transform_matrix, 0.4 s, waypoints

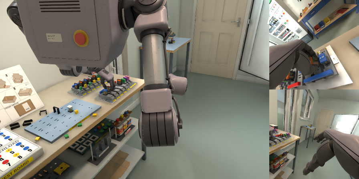R 316 -239 212, 45 38 -81, 89 -17 42, 96, tips 15 -12 123, 26 105 124, 5 106 125, -16 106 122, -40 102 103. L 540 170 63, 5 -2 -100, 7 100 -2, 21, tips 9 -27 123, 22 -63 124, 5 -65 124, -12 -43 56, -28 -41 51. Base. Camera -593 -353 655, 86 26 -44, 27 -96 -3
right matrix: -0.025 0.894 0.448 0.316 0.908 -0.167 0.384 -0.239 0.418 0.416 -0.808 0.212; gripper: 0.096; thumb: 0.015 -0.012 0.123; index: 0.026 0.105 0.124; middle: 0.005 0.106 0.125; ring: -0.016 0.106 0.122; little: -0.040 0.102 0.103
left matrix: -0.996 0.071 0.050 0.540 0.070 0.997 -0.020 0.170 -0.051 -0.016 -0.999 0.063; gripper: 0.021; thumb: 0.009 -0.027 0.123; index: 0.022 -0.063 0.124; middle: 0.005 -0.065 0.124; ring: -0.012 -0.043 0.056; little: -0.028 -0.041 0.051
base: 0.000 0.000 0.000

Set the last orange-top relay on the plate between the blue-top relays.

right matrix: -0.024 0.894 0.447 0.316 0.908 -0.167 0.384 -0.239 0.418 0.416 -0.808 0.211
left matrix: -0.996 0.063 0.065 0.550 0.061 0.998 -0.027 0.170 -0.066 -0.023 -0.998 0.069; gripper: 0.008; thumb: 0.011 -0.037 0.121; index: 0.022 -0.058 0.124; middle: 0.005 -0.060 0.124; little: -0.028 -0.040 0.051
